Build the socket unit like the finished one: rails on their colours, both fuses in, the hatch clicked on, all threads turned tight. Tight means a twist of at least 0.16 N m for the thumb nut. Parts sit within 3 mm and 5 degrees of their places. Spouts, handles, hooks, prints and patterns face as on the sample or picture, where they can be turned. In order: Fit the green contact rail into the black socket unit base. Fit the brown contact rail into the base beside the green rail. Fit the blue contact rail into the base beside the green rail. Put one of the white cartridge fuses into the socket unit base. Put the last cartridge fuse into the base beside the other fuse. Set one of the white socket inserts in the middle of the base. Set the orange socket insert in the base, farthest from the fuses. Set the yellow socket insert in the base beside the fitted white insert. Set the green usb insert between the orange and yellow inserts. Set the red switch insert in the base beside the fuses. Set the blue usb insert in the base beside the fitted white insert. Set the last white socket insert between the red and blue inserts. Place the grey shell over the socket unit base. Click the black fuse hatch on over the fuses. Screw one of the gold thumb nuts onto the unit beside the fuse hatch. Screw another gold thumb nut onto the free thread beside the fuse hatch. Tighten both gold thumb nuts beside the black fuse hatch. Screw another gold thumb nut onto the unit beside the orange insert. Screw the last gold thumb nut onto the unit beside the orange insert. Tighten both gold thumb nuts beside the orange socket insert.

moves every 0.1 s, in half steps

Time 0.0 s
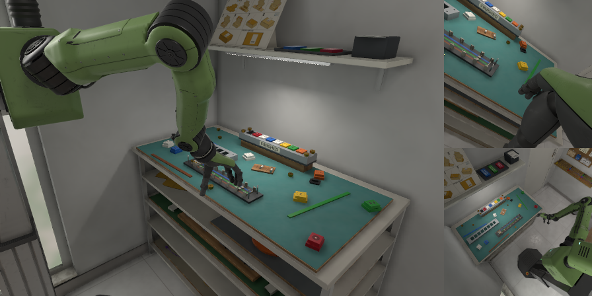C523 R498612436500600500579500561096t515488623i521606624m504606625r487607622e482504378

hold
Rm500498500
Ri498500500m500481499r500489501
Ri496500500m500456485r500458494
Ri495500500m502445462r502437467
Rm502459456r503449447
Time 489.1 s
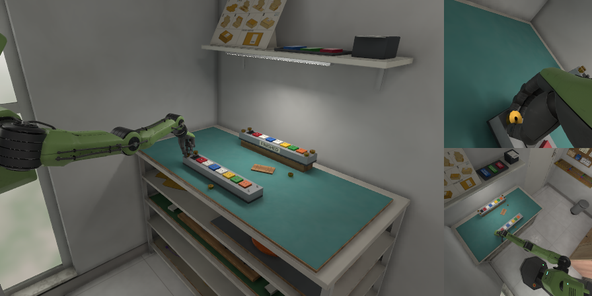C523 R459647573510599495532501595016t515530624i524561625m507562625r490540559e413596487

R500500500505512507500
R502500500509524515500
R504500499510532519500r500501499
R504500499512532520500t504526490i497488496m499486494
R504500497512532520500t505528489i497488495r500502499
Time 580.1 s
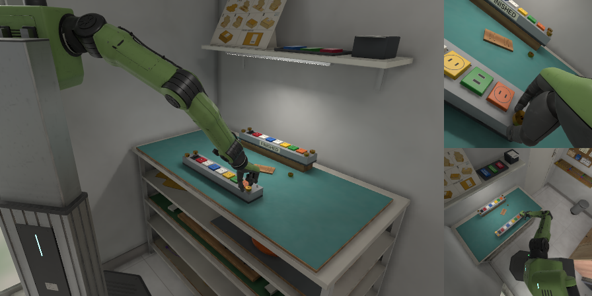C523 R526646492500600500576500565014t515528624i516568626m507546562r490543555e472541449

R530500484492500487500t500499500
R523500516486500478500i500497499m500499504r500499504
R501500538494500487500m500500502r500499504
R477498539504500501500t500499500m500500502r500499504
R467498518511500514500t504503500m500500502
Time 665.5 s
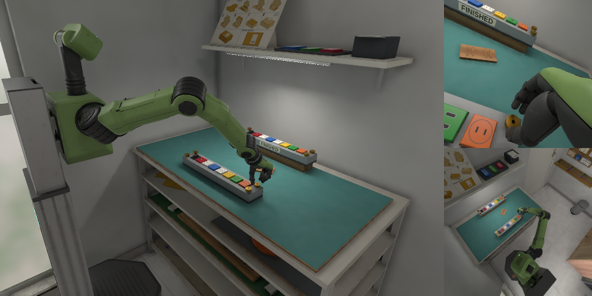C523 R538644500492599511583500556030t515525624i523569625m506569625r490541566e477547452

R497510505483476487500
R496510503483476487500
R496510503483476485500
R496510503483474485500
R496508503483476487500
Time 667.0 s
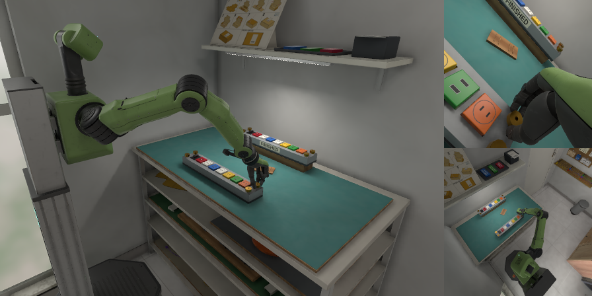C523 R538647501510599491562501578021t515527625i523563625m506562626r490541566e478546457

Rt500498500i500506500m500507499
Ri500506500m500507499
Ri500502500m500502500
hold
Ri500499500
Rm500499500
hold
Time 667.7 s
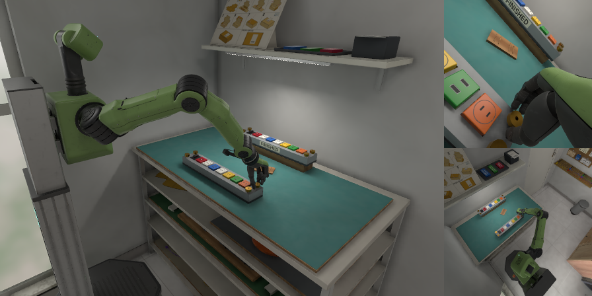C523 R538647500509599491562501578029t515525625i523568625m506569625r490541566e478546457

hold
Rt500506500i500495500m500496500
hold
Rt500506500i500495500m500496500
Rt500500499i500495500m500496500
Ri500499500m500496500
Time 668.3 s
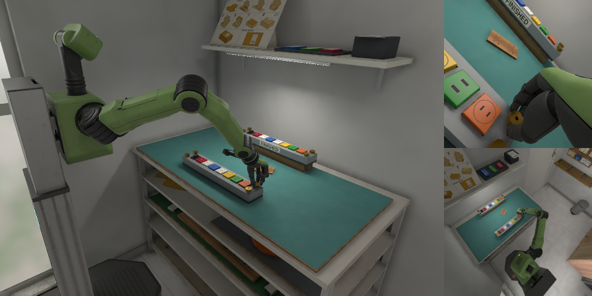C523 R537647500509599491562501578021t515528625i524564626m506564625r490541566e478546457

Rm500498500
Rt502518496i499492498m499495498r500500499
Rt503531489i498485495m499489495r500500497
Rt504531489m499488495
Ri497484494m500488494r500500497
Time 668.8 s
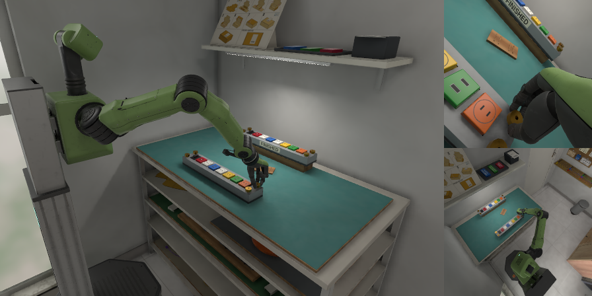C523 R537647500509599491562501578016t514531624i524562626m506562625r490541563e478546456

Rr500500497
hold
Rr500500497
hold
Rm499489495r500501497
R500500500503506504500
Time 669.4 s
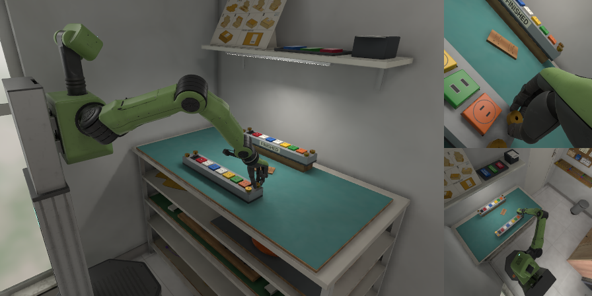C523 R538647500509599491563501578016t514531624i523562626m506562625r490541558e478546456

R502500500510518510500
R502500500515528514500r500501498
R504500497517532513500t507533486i498483493m499487493
R504500497517530513500t509536483i497482492m499484492r500501499
R504500497517530513500t510539481i497480492m499482492
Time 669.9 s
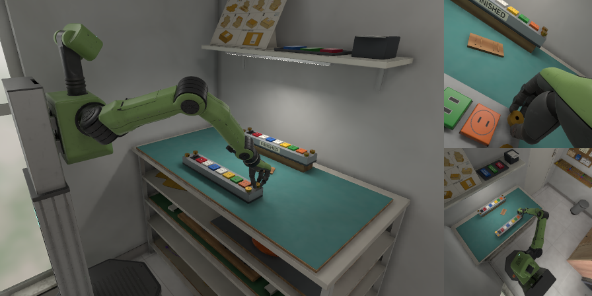C523 R537647500496600505580500560015t510532624i524561625m505562624r490543556e478547455

R504500497517530515500t512539481m500482492
R504500497517530515500
R504498499517530515500t514537482i494480491
R502498500517530513500
R500500500512522510500t516536482i494478490m500486493
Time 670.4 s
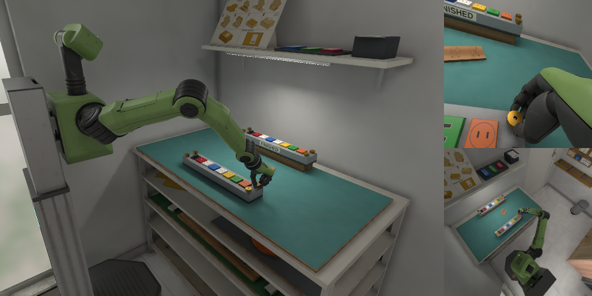C523 R538647500487597521592504538012t507534623i523562626m505559624r490543556e478549452

R500500500505512505500
hold
R494496511t518532483i502476490m500492496
hold
R499498504500500500500
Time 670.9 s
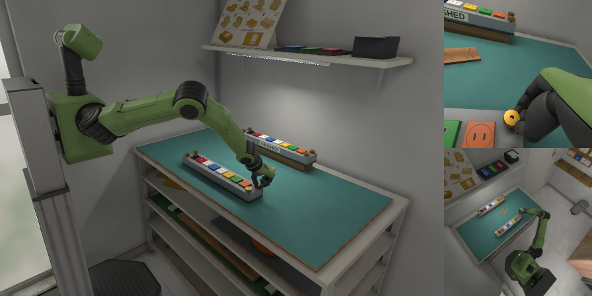C523 R539647499486596525594505533006t507537622i517562625m506554622r490543556e478549451

hold
R495498507t517531484i503479491m499492495
Rt509531484i504484493
Rt508533483i503481492m500493497
hold
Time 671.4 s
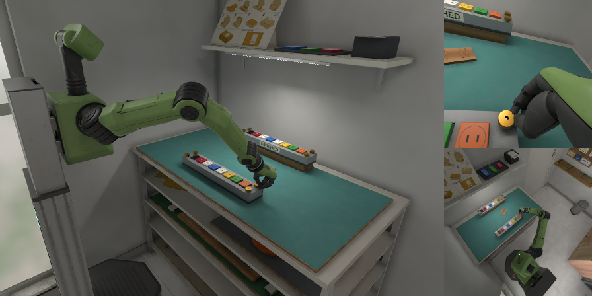C523 R541647497488596525595504531000t514548619i523554623m506553621r490543556e478549451

Rt506524487i498483493m500489496
Rt506522487
Rt505515490i497488495m499492496r500500501
R482498511t504496500i498499499m501503501r500499505
Rt503477505i500510501m500513504r500500507
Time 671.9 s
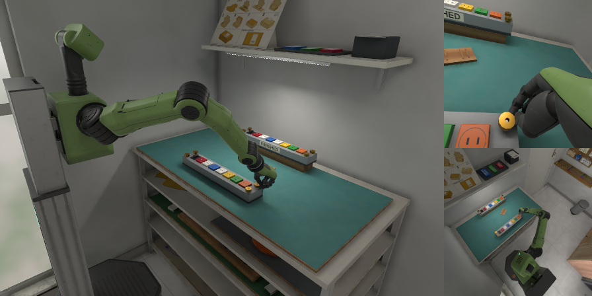C523 R541647498487596525595504532000t513550618i523556624m505556623r490542559e478549451

Rt503473505i501513501m499516504r500498508
Rt504468507i500513501m500512503r500498506
Rt506465508i500506501m501505501
Rt508464508m502501500
Rt511468505i500499500m501499499
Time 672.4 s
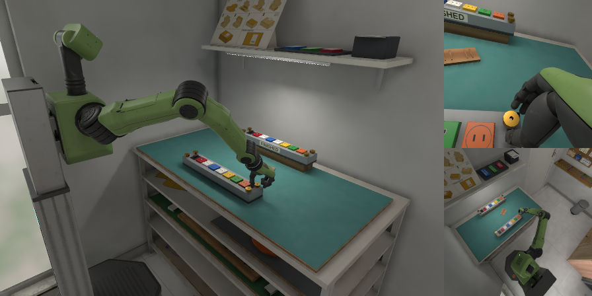C523 R539647499487596525594505533040t516516625i524569626m506571627r490540566e478549451

Rt504494501
Rt498510500m501497499
Rt496515500m501496499
R498500498
hold
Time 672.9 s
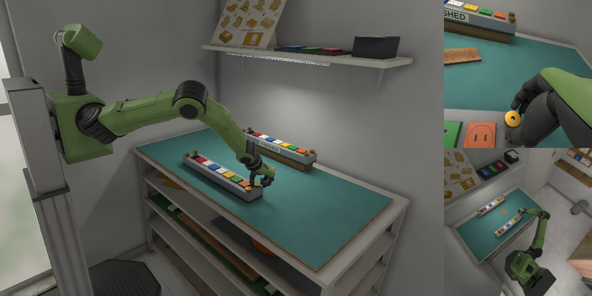C523 R539647499487596525594505533031t515524625i524568625m507571626r490540566e478549451

Rt500502500m500495499
Rm500494498
R496488503500494500500
R495472507502486498500
R492470503499480494500m499496499
R489486498497478492500m499502501
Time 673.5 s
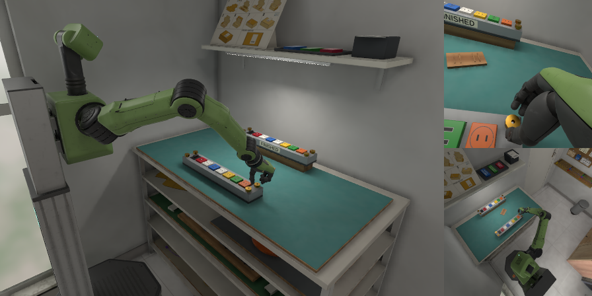C523 R538643500486596524591503541027t515525625i524568625m507565624r490540566e476548449

R489498494495478493500
R489500494493478493500
R489498496495478493500m500501500
R489498494495478493500
R489500494495476493500
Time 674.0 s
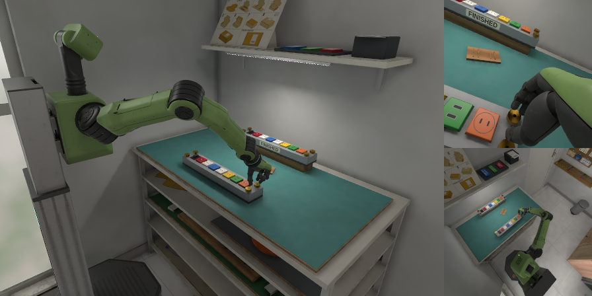C523 R535642498489598516580500560028t515525625i524568625m506568625r490540566e475548445

R490500492495478493500
R491500494495478493500
R491498494495478493500
R491498494495478495500
R491500494495478495500
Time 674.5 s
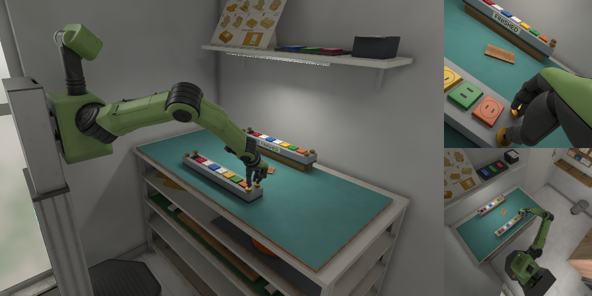C523 R532642496493599509566498575028t515525625i524568625m506568625r490540566e474549443

R491500494495476495500
R491500494495476493500
R491500496495478495500
R491500496495478495500
R491500496497478494500
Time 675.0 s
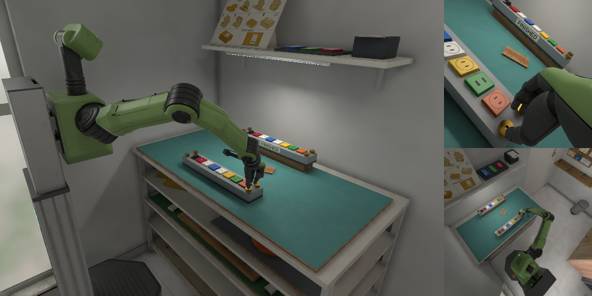C523 R530643494497600503547499588028t515525625i524568625m506568625r490540566e474549442

R491500496497476494500
R493498493495476495500
R493500495495476497500
R491500498497480496500
R493500497497482496500
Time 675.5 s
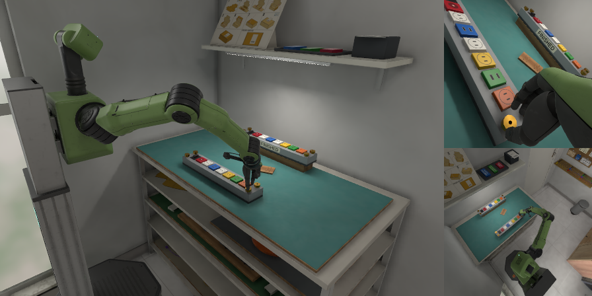C523 R528643492502600499527500596028t515525625i524568625m506568625r490540566e474549441

R495500497498488498500
hold
hold
R500506502500506500500
R498512502500512500500
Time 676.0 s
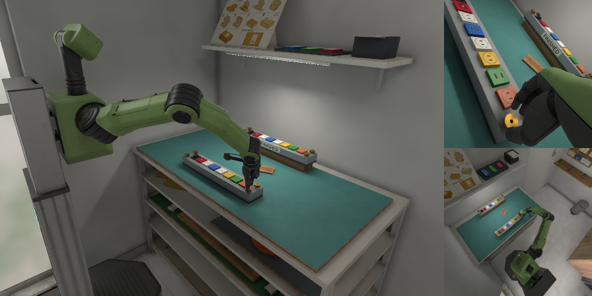C523 R528643492502600498524501597028t515525625i524568625m506568625r490540566e474549442

R498516502500514500500
R500516502500514498500
R500512500500510498500
R500508500502508500500
hold
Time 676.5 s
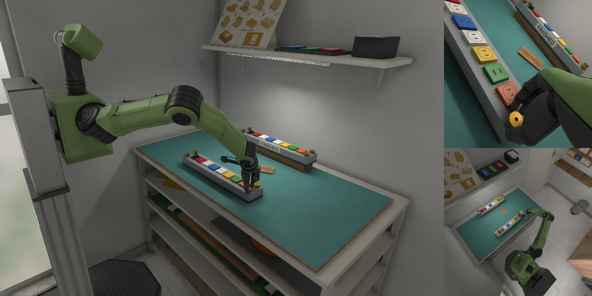C523 R528647492503600498534500594028t515525625i524568625m506568625r490540566e474551441

hold
R500500500500500500500
hold
Rt500506499i500496500m500496500
Ri500495500
Rt500506500i500495500m500495500
Rt500499500i500495500m500495500
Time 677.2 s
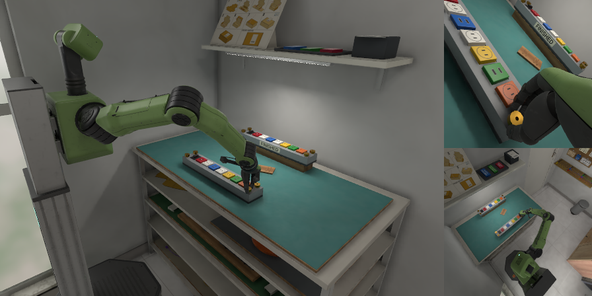C523 R528647492503600499535500594020t515529624i524563625m506564625r490540566e474551441

Ri500495500m501500500
Rt500502500i500499500m500499500
Rt501517495i499493497m500493496r500500498
Rt503529490i498488495m499487494r500500497
Rt502525491
Rt503527489i497487495m499487494r500500497
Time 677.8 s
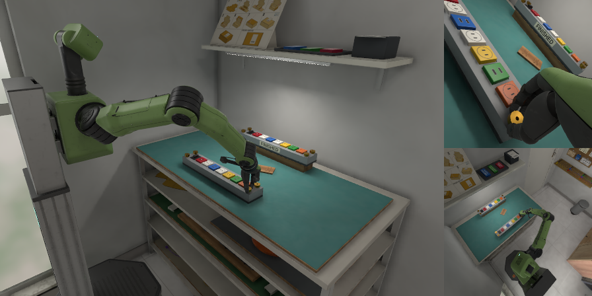C523 R528647492503600499535500594016t515531624i524560625m506563625r490540564e474551441

R500498502r500500497
hold
Rt503528489i498486495m500486494r500500497
Rt503534485i498483493m500483492
R502498502503508504500t504537482i497482492m500481491r500501497
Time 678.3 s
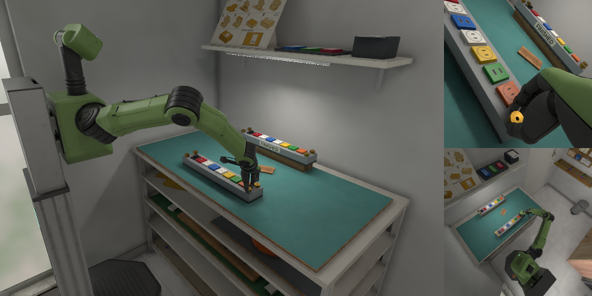C523 R528647492503600499535500594016t515531624i524560625m506563625r490540559e474551441

R502498500503516508500t503531486i497486494m500485493
R502498500506518509500t503531487r500501498
R502500500506518509500t503529488i498487495m498486494r500501498
R502500500506518509500t502527489i499488495m498487494
R504500499506518509500r500501499
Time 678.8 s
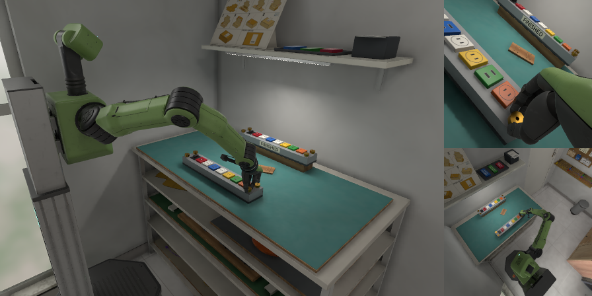C523 R528647492495600504549499587016t515531624i523560625m506563625r490542556e474551440

R504498499506518509500t503529488i498487495m499486494r500501500
R504498499506518509500
R504500499508524513500t504532486i497486495m499484493
R504500497509530517500t505536483i497484493m500482492
R506500497511532518500t505537482i497483493
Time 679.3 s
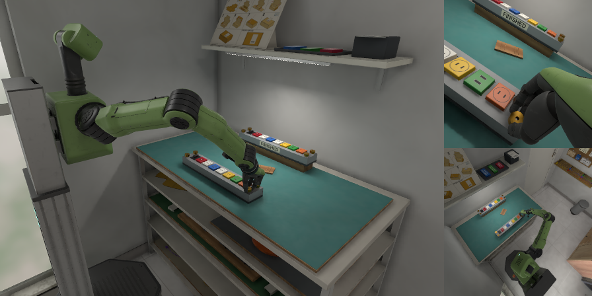C523 R528647492487598511564500577015t514531624i524560625m505563625r490543556e474553438

R506500497511530518500
R504498497506518511500m498481491
hold
hold
Rt507517494i500501499m500499499
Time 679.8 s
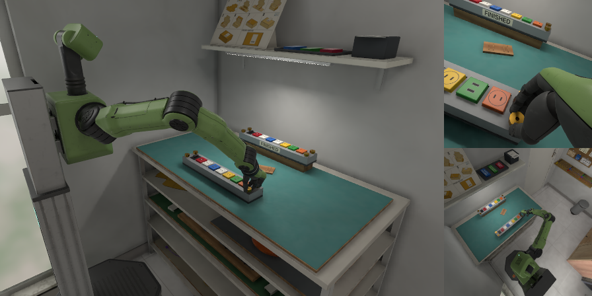C523 R528647492479596520576503565016t512531624i523559625m508563625r490543556e474553437

Rt515487500i500508499m501505500
Rt515483500m502507500
Rt513480499i499508499m502506500
Rt503494500i500506500m501502500
R498500502t496506501i501501501m500500502
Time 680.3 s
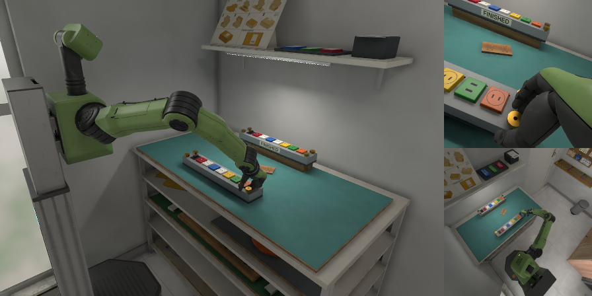C523 R528647492479596520576503565040t528514624i523570624m509568624r490543556e473553437

Rt493510501i501498501m499498502
Rt494508500m498497502
Rt497504500i500498500m498496501
Rt499502500m498496500
Rm500498498
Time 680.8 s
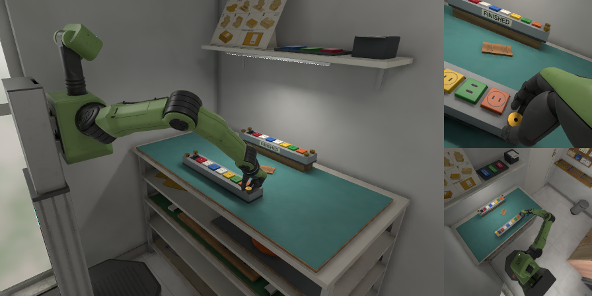C523 R528646492479596520576503565027t521524624i524567624m507564626r490543556e474553438

Rm501500497
Rm503504498
R498500500497494496500m503504498
R496498501497486492500m503504499
R496498503494484491500m501504501
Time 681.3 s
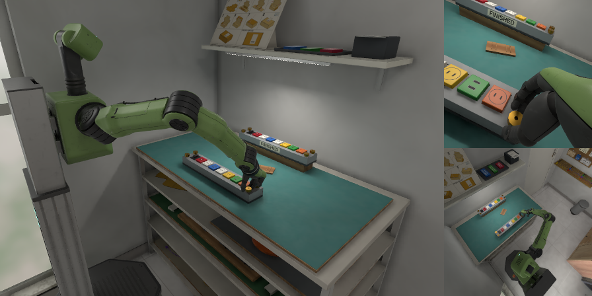C523 R528647492482597517572502570028t521524624i524567624m510567623r490543556e474553438

R499498504494482489500m499503503
R497498505491476485500i499500500m496499503
R495498505491472483500m496496502
R497500505492474487500m496496502
R496500503492480491500m498497501
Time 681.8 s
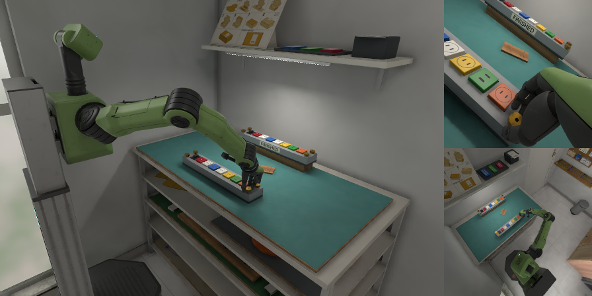C523 R528647493492599506555499584026t521524624i523567624m505563626r490543556e474552439

R498500500494482491500i499500500m499501499
R498500500494484491500i499500501m500502499
R498500500494484491500m501503499
R498502500494482491500i499500501m500502500
R498500500494482491500t501500500
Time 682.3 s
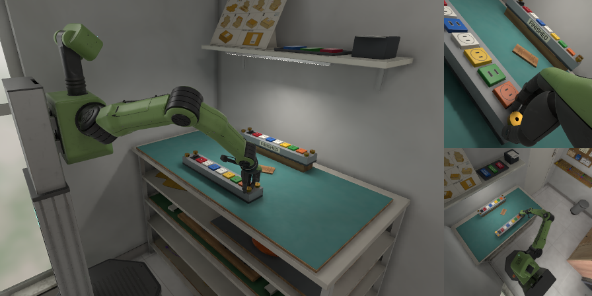C523 R528647492500600500540500592028t521524624i522568626m505566625r490543556e474551440

R498500502494484491500i499500500m499500500
R498500500497490494500
R498500500
hold
hold
Rt497517499i500492500m500488497
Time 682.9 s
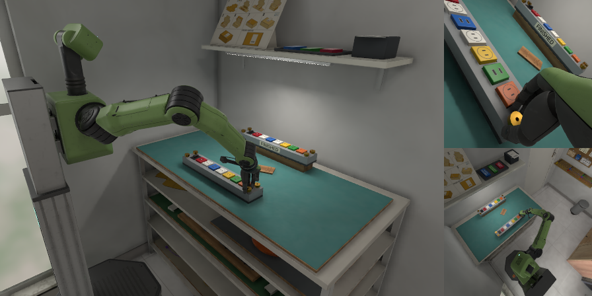C523 R528647492503600498534500594028t522524624i521567626m504566625r490543556e474551441

Rt499527494i500484495m500485493
Rt500527493i500484495m500485493
Rt501534486i499484494m501485492
Rt500533486i499485494
Rt499533486
Rt497532486i498484493
hold
Rt496532486i498485494
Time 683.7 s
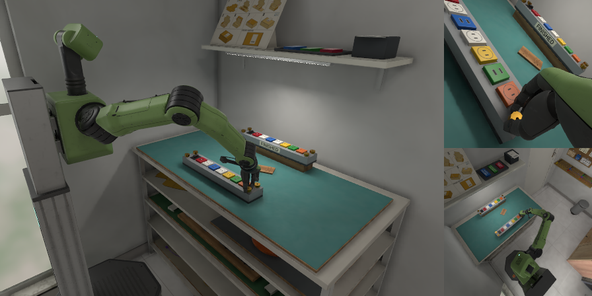C523 R528647492503600498534501594013t522533625i522561625m504560624r490543556e474551441

hold
hold
R502500500503508504500
R502500500505516507500
R502500500506518509500
R502500500506518509500
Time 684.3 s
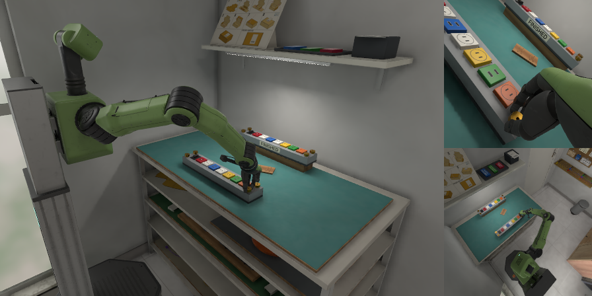C523 R527647492497600501544500590013t520532625i523560624m504561624r490543556e474551440

R504500499506518509500
R504500499506518509500
R504500499506518509500
R504500499506520509500
R506500499508526513500
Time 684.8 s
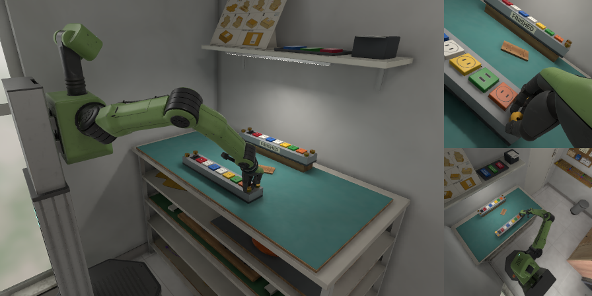C523 R527647492489599508560500580014t518532625i523559624m504562624r490543556e474552439

R506500497511530516500
R505500495511532518500
R507500495511530516500
R506500497506520511500
hold
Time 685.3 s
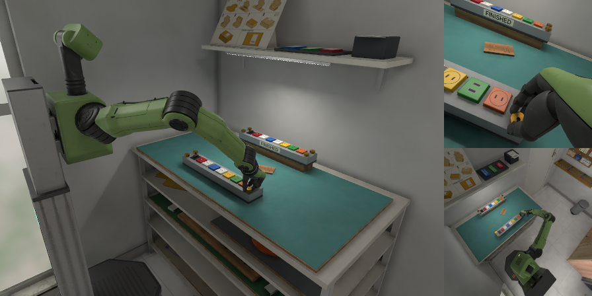C523 R527647493479596520576503565014t515532625i523559624m504563624r490543556e474553437

hold
Rt509513497i498490497m500498501
Rt516527490i497485493
hold
Rt511523491i498485493
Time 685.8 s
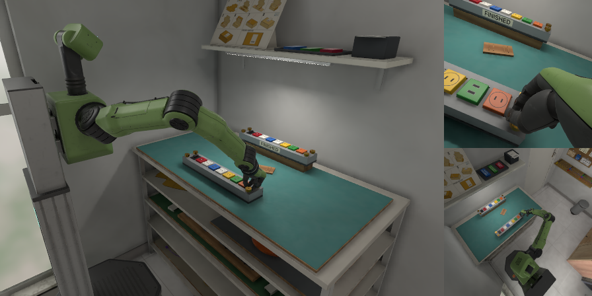C523 R528647493479596520576503565000t530551619i521557623m504562625r490543556e474553438

Rt504510495
Rt497506497m500499501
Rt494506498
R501502494t493505498
hold
Ri499489495m500498500
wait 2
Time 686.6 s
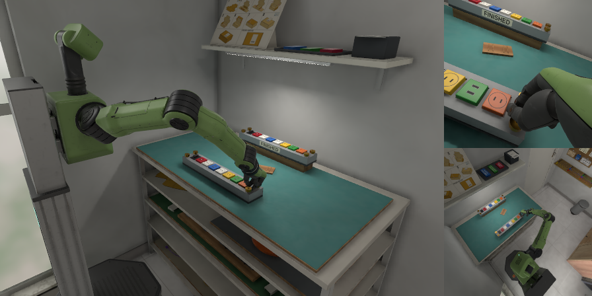C523 R528646493479596520576503565000t530555617i521557623m505561626r490543556e474553438

Ri499508500m500507500
Rm500509499
Ri498508499m500508499
R500502500i500507499m500508500
R498500502i501505498m500504501
